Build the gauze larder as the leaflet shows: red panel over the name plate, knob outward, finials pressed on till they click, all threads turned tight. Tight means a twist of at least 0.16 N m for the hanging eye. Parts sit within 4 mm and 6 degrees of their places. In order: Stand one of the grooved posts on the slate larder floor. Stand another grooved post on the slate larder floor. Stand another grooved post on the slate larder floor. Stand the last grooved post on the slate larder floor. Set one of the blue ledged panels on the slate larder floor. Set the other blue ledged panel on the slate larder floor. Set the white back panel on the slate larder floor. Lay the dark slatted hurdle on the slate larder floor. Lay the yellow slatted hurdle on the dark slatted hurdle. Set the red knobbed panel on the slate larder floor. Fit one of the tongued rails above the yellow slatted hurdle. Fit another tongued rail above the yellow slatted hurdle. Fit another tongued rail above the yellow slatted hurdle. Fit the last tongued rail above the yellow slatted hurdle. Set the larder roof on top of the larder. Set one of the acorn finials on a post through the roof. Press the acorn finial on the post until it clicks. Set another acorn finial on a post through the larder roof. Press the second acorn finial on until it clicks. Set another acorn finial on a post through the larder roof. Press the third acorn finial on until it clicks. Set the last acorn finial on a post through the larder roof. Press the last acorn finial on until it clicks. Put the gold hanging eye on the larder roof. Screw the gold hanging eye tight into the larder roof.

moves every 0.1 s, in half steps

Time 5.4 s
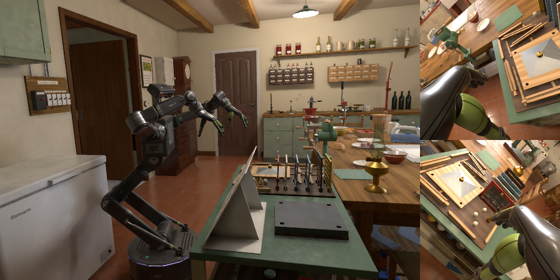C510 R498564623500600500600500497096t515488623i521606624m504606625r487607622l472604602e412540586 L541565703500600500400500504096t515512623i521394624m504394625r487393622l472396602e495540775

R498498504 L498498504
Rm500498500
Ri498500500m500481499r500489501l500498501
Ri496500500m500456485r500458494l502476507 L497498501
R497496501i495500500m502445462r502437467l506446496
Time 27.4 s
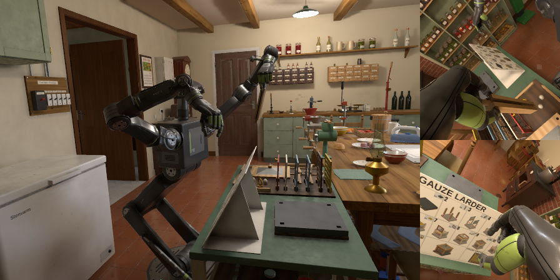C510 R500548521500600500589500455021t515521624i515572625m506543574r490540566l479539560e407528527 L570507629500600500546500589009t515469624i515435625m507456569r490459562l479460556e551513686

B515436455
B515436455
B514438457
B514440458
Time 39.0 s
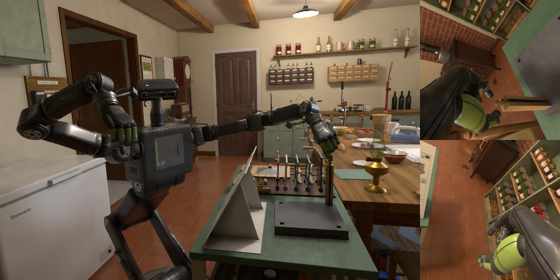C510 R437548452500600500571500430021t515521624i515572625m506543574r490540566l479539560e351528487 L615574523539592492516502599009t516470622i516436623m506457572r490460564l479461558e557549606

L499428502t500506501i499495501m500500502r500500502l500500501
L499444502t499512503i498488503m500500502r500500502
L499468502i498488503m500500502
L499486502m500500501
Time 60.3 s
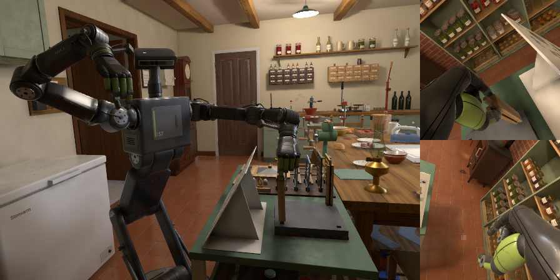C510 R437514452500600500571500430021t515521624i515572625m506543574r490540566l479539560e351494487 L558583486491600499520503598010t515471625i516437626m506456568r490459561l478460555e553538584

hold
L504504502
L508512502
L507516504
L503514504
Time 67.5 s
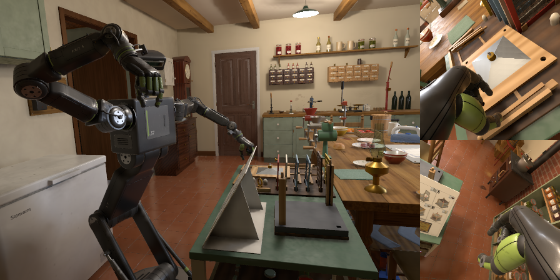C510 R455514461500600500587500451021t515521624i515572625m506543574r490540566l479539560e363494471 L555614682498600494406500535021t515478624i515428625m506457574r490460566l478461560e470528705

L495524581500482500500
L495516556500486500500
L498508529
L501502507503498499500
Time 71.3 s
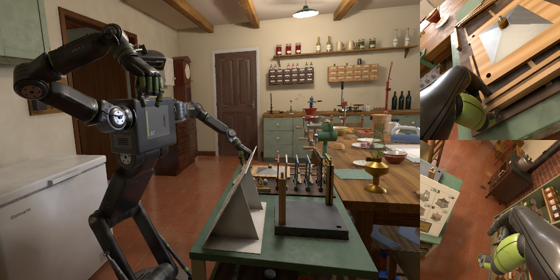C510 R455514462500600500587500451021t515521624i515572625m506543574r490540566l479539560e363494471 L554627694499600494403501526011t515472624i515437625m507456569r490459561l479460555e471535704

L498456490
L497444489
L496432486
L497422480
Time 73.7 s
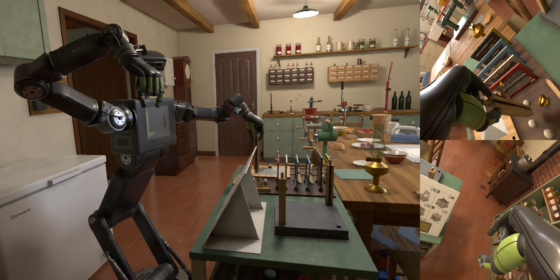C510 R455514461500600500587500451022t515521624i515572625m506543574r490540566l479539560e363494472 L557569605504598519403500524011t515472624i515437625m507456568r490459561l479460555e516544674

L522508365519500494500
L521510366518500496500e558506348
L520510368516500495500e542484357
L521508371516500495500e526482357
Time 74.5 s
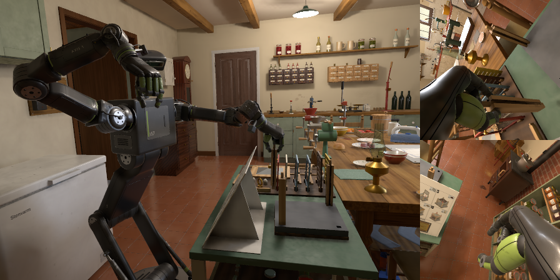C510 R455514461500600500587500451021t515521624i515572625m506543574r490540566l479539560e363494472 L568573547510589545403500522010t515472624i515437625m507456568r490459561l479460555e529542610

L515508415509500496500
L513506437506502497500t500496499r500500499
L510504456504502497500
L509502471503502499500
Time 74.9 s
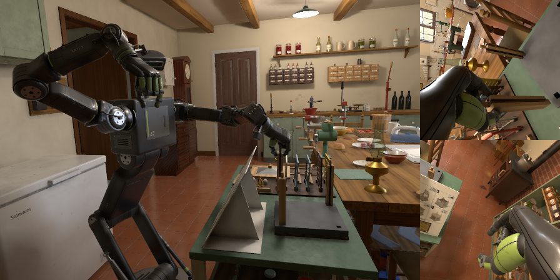C510 R455514461500600500587500451021t515521624i515572625m506543574r490540566l479539560e363494472 L570574534511586550403500522010t515472624i515437626m507456568r490459561l479460555e523540592

L506502480
L502500492500500500500
hold
hold
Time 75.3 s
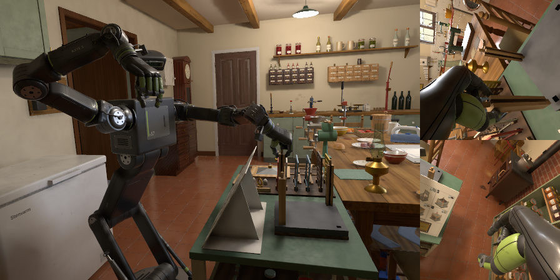C510 R455514461500600500587500451021t515521624i515572625m506543574r490540566l479539560e363494472 L571575531511586550403500522010t515472624i515437626m507456568r490459561l479460555e521539587

hold
hold
hold
L499500506
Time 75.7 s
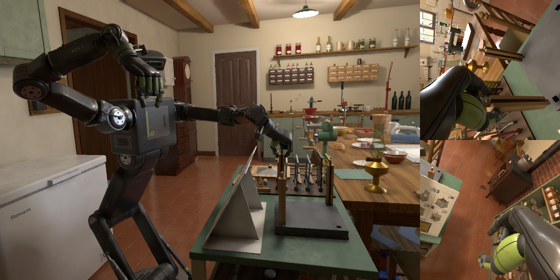C510 R455514461500600500587500451021t515521624i515572625m506543574r490540566l479539560e363494472 L571575532511586550403500523010t515472624i515437626m507456568r490459561l479460555e521539588

hold
L499498506
hold
hold
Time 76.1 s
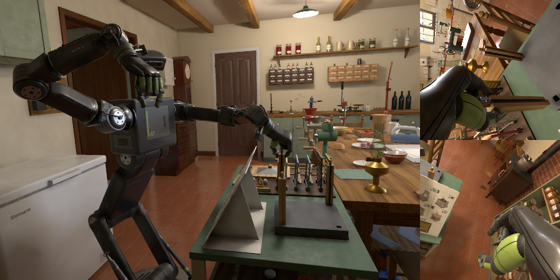C510 R455514461500600500587500451021t515521624i515572625m506543574r490540566l479539560e363494472 L571575532511586550403500523010t515472624i515437626m507456568r490459561l479460555e521539588

L498502504496500500500
L496508503489498499500
L495510504489498499500
L497508505489498499500
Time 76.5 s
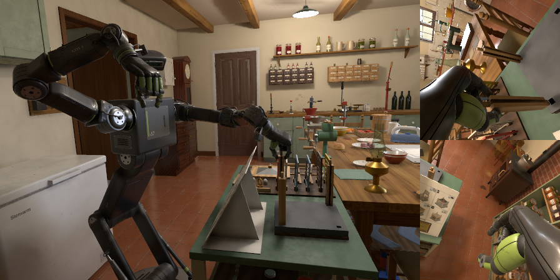C510 R455514461500600500587500451021t515521624i515572625m506543574r490540566l479539560e363494472 L570577532511589545402502522010t515472624i515437626m507456568r490459561l479460555e522541591

L498508504493500501500
L498510504496500500500
L498510504
L498508504497500501500
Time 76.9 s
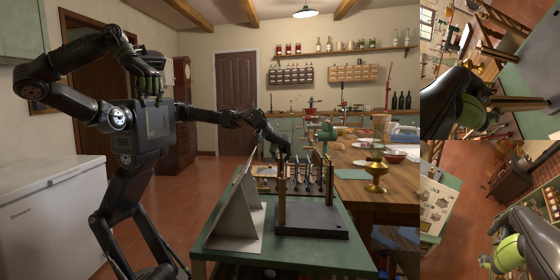C510 R455514461500600500587500451021t515521624i515572625m506543574r490540566l479539560e363494472 L570580532511590542402502521010t515472624i515437626m507456568r490459561l479460555e523543592

hold
hold
hold
hold
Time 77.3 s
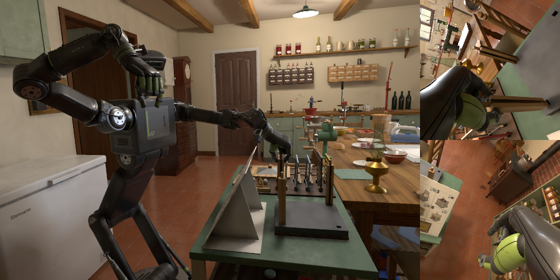C510 R455514461500600500587500451021t515521624i515572625m506543574r490540566l479539560e363494472 L570580532511590541402502521010t515472624i515437626m507456568r490459561l479460555e523543593

L500498500
L500498496
hold
L497496501
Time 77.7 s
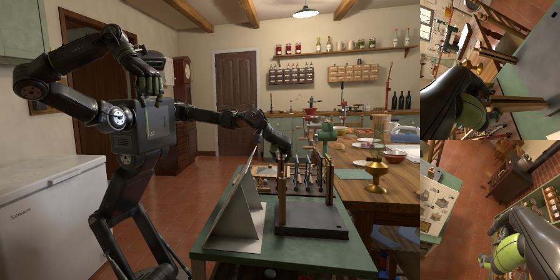C510 R455514461500600500587500451021t515521624i515572625m506543574r490540566l479539560e363494472 L570580531511590541402502521010t515472624i515437626m507456568r490459561l479460555e523543592

L497496501
L498496499
hold
L499498502
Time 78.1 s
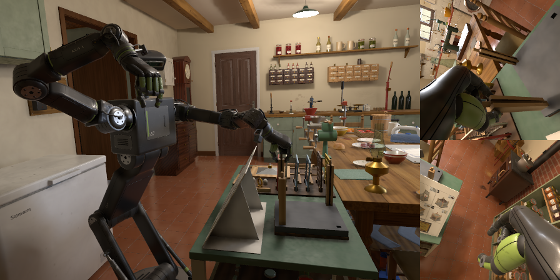C510 R455514461500600500587500451021t515521624i515572625m506543574r490540566l479539560e363494472 L570580531511590541402502521010t515472624i515437626m507456568r490459561l479460555e522543591

hold
hold
L500502504
L499506506
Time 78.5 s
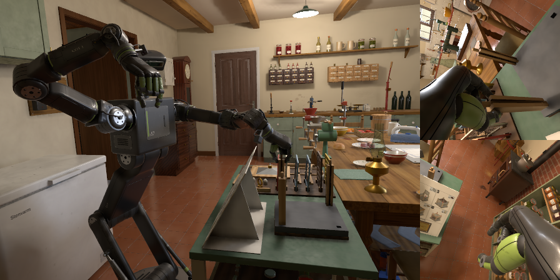C510 R455514461500600500587500451021t515521624i515572625m506543574r490540566l479539560e363494472 L570580531511590541402502521010t515472624i515437626m507456568r490459561l479460555e522543591

L499510506
L500510504
hold
hold
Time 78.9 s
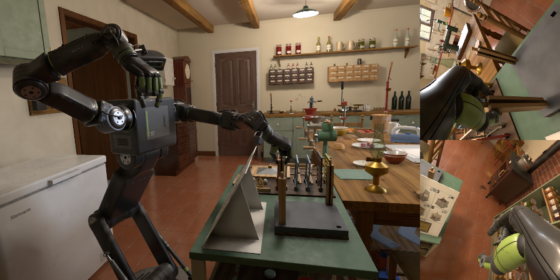C510 R455514461500600500587500451021t515521624i515572625m506543574r490540566l479539560e363494472 L570582531511590541402502521010t514472624i515437626m507456568r490459561l479460555e522544592

L499502502500500500500
hold
L498502504
L497500505500498500500
L498498508500496500500
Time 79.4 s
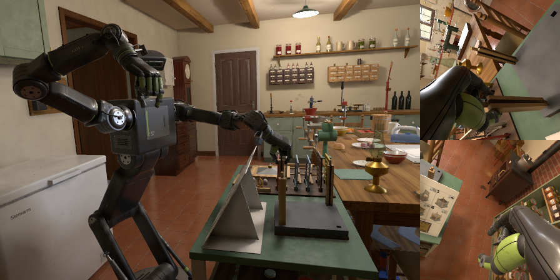C510 R455514461500600500587500451021t515521624i515572625m506543574r490540566l479539560e363494472 L570582531511590542402502521010t514472624i515437626m507456568r490459561l479460555e522544591

hold
hold
L497496505498498499500
hold
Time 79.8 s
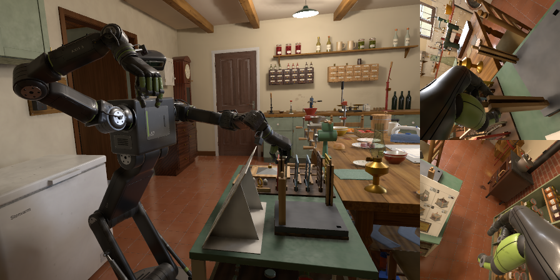C510 R455514461500600500587500451021t515521624i515572625m506543574r490540566l479539560e363494472 L570582532510590541402503519010t515472624i515437626m507456568r490459561l479460555e522544592

hold
L500496504
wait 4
L498496504
L497494505
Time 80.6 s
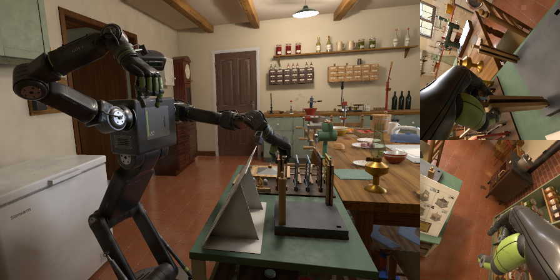C510 R455514461500600500587500451021t515521624i515572625m506543574r490540566l479539560e363494472 L570581532511590541402503519010t515472624i515437626m507456568r490459561l479460555e523544592

hold
hold
L499496506
hold
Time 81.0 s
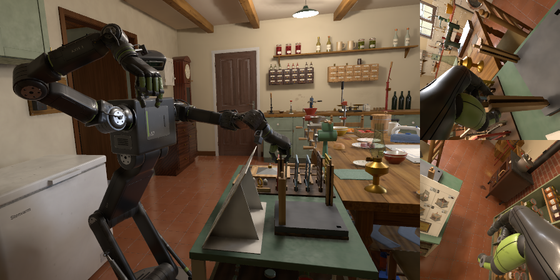C510 R455514461500600500587500451021t515521624i515572625m506543574r490540566l479539560e363494472 L570581532511590541402503519010t515472624i515437626m507456568r490459561l479460555e523544593

hold
L498498504
hold
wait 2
L498502504
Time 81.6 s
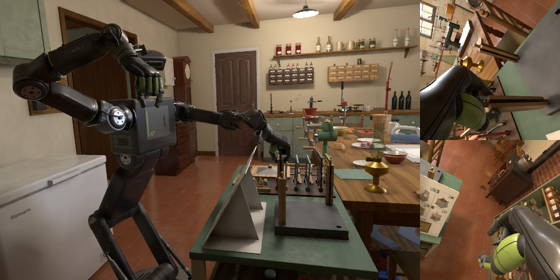C510 R455514461500600500587500451021t515521624i515572625m506543574r490540566l479539560e363494472 L570581533511590541402503519010t515472624i515437626m507456568r490459561l479460555e523544593

L498506504
L499508502
L501506503
hold
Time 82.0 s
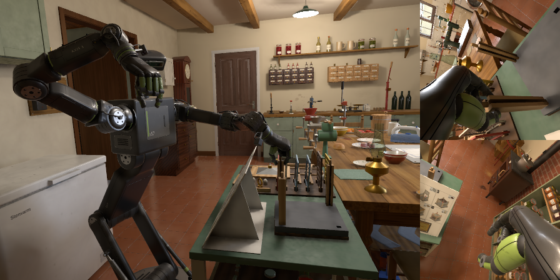C510 R455514461500600500587500451021t515521624i515572625m506543574r490540566l479539560e363494472 L570583533510590541402503519010t515472624i515437626m507456568r490459561l479460555e523545593

hold
L498498504
hold
L499500502
L500504500500502500500e499496493
L499512497e498496495
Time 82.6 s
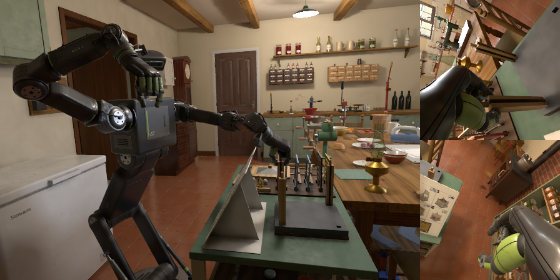C510 R455514461500600500587500451021t515521624i515572625m506543574r490540566l479539560e363494472 L570584532511590541402503519010t515472624i515437626m507456568r490459561l479460555e523545593

L500514500500502500500e498504492
L499514502e497506496
L499508502e497504496
hold
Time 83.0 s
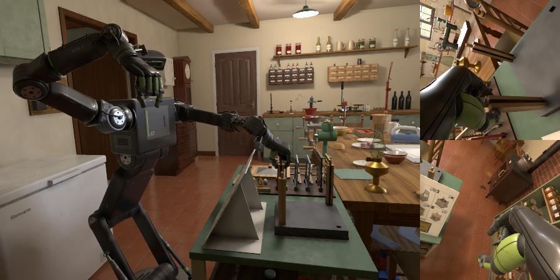C510 R455514461500600500587500451021t515521624i515572625m506543574r490540566l479539560e363494472 L570587532511590541402503520010t515472624i515437626m507456568r490459561l479460555e522546593

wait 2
Lt500498500i500501500
Lt501500500i500500501
Lt500502500i500498500
Lt500504500i500496500
Lt500511500i500488499m500500502r500500501l500500501
Lt500508500m500501503r500500502l500501502
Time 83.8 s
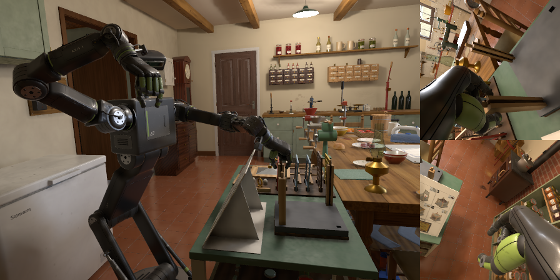C510 R455514461500600500587500451021t515521624i515572625m506543574r490540566l479539560e363494472 L570587532511590541402503520021t515479624i515429626m507456569r490459561l479460556e522546592

Lm500501504l500501503
Li500498500m500500504r500500502
Lr500500502l500500502
Lr500500502
Lr500500502
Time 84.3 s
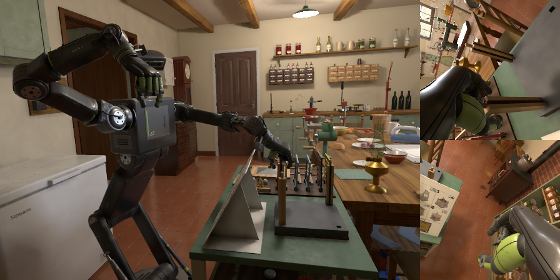C510 R455514461500600500587500451021t515521624i515572625m506543574r490540566l479539560e363494472 L570587532511590541402503520026t515482624i515424625m507457573r490459564l478461559e522546592

hold
hold
L498470504t501497500i500503500
L500444509t501490499i501510499m500500499r500500499l501500499
L506444531497500501500t500496500i500504500m500500501r500500501l501500500
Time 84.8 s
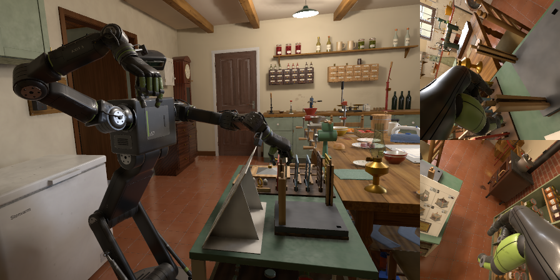C510 R455514461500600500587500451021t515521624i515572625m506543574r490540566l479539560e363494472 L570581532511590541402503520021t515479624i515428625m507457574r490459565l478461559e523544593

L513462561494500503500t501489498i501510498m500500498r500500498l501500499
L521486597489500503500t499503500i499497500m500500501r500500501l500500501
L528504621486500504500
L533512635486500504500t499506501i499494501e520520642
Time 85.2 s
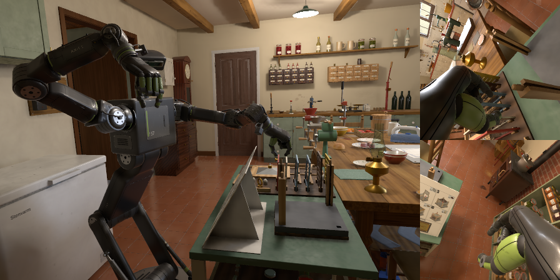C510 R455514461500600500587500451021t515521624i515572625m506543574r490540566l479539560e363494472 L573577547510593536402503520015t515474623i516432625m507457573r490459565l479461559e529546613

L531512634485500503500t500503501e507512640
L528512635485500503500e494510639
L530512636486500506500
L531512634486500506500
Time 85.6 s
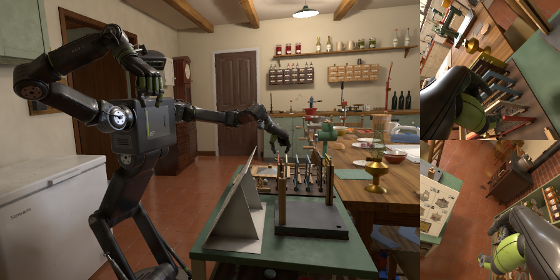C510 R455514461500600500587500451021t515521624i515572625m506543574r490540566l479539560e363494471 L580580575508596526402502520022t515479625i515428625m507457574r490459566l479461560e529548644

L531512634485500503500
L531512634485500503500
R499498502 L531512634486500504500
L531512634486500504500
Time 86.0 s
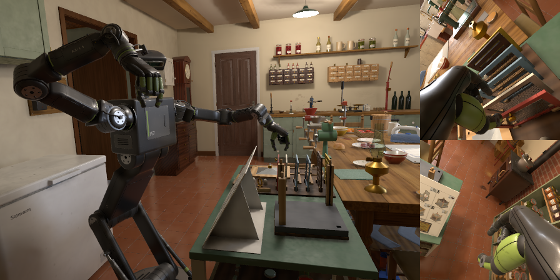C510 R455514461500600500587500451021t515521624i515572625m506543574r490540566l479539560e363494471 L587583603504599515402501520022t515479625i515428625m507457574r490459566l479461560e519547668

L529514633485500503500e447468583
L529524629485500503500
L528538621485500503500
L521566593490500502500
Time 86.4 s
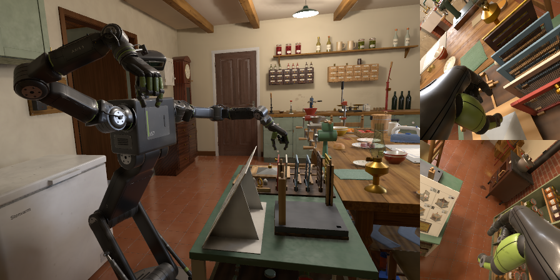C510 R455514461500600500587500451022t515521624i515572625m506543574r490540566l479539560e363494472 L595590633501600503402500520022t515479625i515428625m507457574r490459566l479461560e509542683

L514586564493500501500
L505582530
L500560509
L498532499
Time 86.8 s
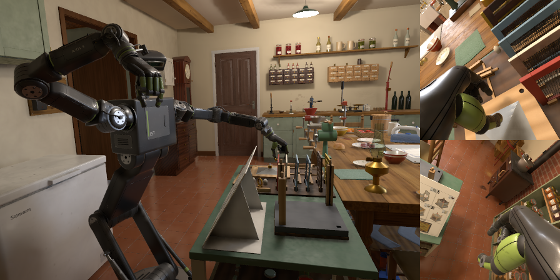C510 R455514461500600500587500451021t515521624i515572625m506543574r490540566l479539560e363494472 L597606642500600499402500520022t515479625i515428625m507457574r490459566l479461560e507544684

hold
hold
hold
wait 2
L496496498
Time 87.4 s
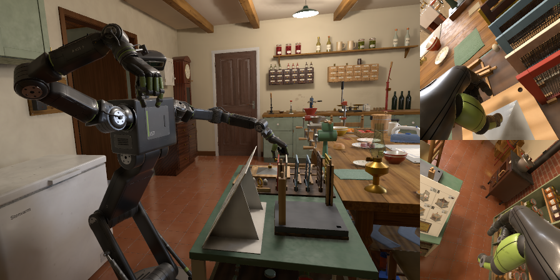C510 R455514461500600500587500451021t515521624i515572625m506543574r490540566l479539560e363494472 L597608642501600500402501520022t515479625i515428625m507457574r490459566l479461560e507545684

hold
L498496499
hold
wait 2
B500506496
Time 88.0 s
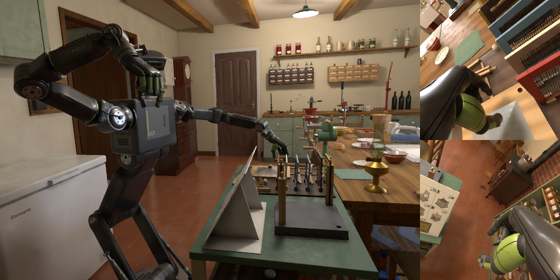C510 R455514461500600500587500451021t515521624i515572625m506543574r490540566l479539560e363494472 L597607641501600500402501520022t515479625i515428625m507457574r490459566l479461560e507545684

B499517488
B499529480
B498539473
B498547468
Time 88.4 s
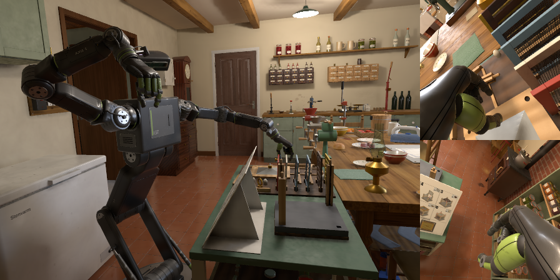C510 R453514470500600500584500446021t515521624i515572625m506543574r490540566l479539560e362494484 L606607641501600500404501527022t515479625i515428625m507457574r490459566l479461560e517545688

B498554463
B498557461
B498557461
B498554463
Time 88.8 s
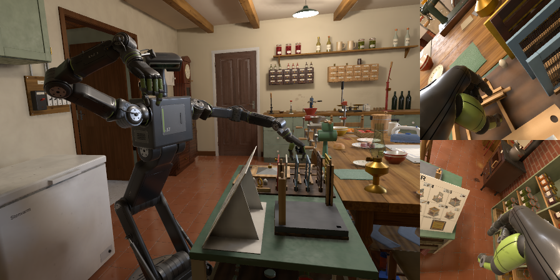C510 R452514489500600500577500436022t515521624i515572625m506543574r490540566l479539560e362494512 L623607641501600499407501537022t515479625i515428625m507457574r490459566l479461560e539545697

B498548466
B498541471
B498532478
B499520486
